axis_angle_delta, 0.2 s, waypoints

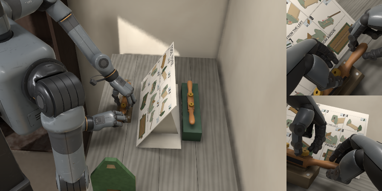R 388 -53 65, 69 -7 -72, 51 -65 55, 21, tips 17 28 124, 25 63 125, 6 66 125, -13 41 65. L 456 -10 82, -2 0 -100, -36 93 1, 31, tips 16 -23 124, 26 -70 125, 6 -70 124, -13 -40 67. Base. Camera -188 -747 1063, 53 50 -69, 69 -72 0

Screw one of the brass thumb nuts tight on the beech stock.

right position: 0.0 -0.1 0.0; rotation: 0.94 0.26 0.21 0.1; gripper: 1.9; thumb: 0.0 0.2 -0.1; index: 0.0 -0.1 -0.1; middle: 0.0 -0.2 0.0; ring: 0.0 0.0 -0.1
left position: 0.5 0.1 0.1; rotation: 0.01 -0.02 1.00 49.5; gripper: 3.1; thumb: 0.0 0.1 -0.1; index: 0.0 0.0 0.0; middle: 0.0 0.1 0.0; ring: 0.0 0.0 0.0
base: 0.0 0.0 0.0
